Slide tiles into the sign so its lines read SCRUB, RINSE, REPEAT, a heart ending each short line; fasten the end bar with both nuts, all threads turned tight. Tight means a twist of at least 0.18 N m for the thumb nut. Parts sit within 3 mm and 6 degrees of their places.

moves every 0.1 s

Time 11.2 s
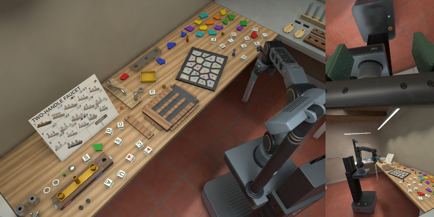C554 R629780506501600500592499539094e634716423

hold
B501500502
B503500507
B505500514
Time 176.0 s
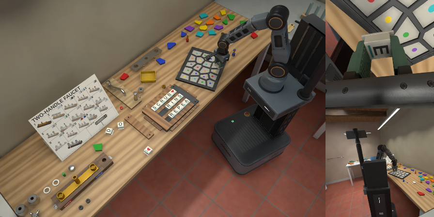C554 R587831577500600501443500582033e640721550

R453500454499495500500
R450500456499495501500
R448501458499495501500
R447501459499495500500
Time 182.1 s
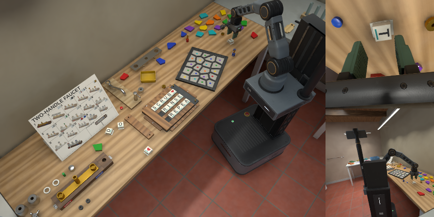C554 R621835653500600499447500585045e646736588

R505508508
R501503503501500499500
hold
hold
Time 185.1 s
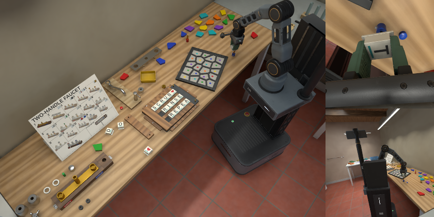C554 R618831618500600500478500597033e649722565

hold
hold
B503500503
B511500513
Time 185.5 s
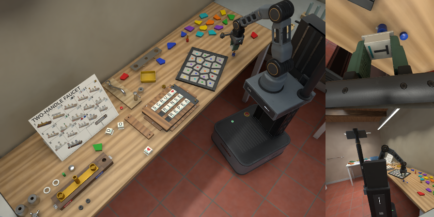C554 R617831617500600500477500597033e649722565

B522501527
R498500499 B534501542
B544502553
B552503563
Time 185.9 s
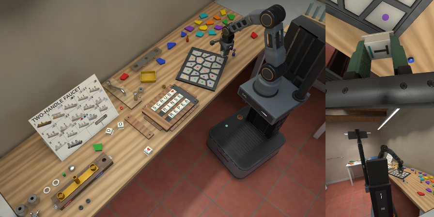C554 R595831601500600500465500594033e636722555

R499500499 B558504571
B563504574
B564504575
B563504574
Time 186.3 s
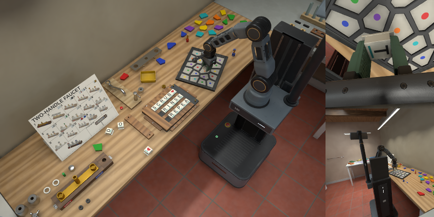C554 R563831566500600500445500584033e613722531

B559504571
B554504564
B547503554
B537502541
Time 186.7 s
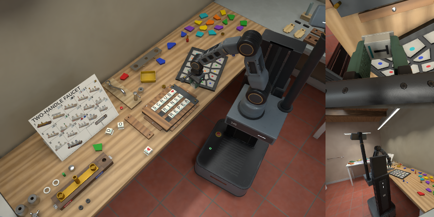C554 R543831532500600500431500572033e598722506

B526501528
B514501516
R501499502
hold
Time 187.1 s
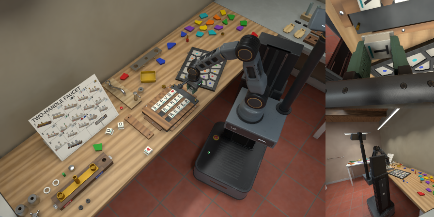C554 R539831524500600500428500569033e595722497

hold
hold
hold
hold
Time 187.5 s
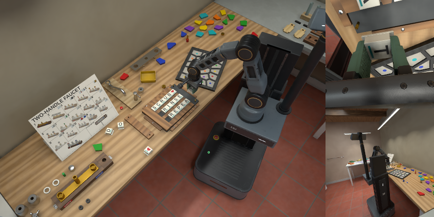C554 R540831525500600500428500569033e595722498

R500509497 B500500500
R499518494500499500500
R498522493501498500500
R499521493
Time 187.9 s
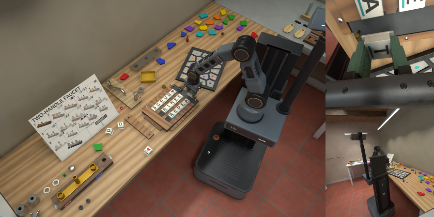C554 R539838522500600501427500568033e591724499

R500522495
R500521497
R499517499
R499512499
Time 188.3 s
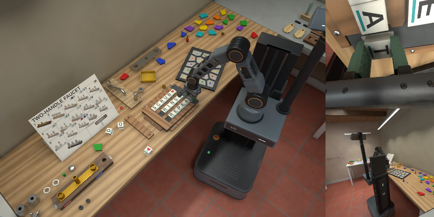C554 R539846521500600501427500568033e585727500

R498506498
R495502495
R490501489
R486501484
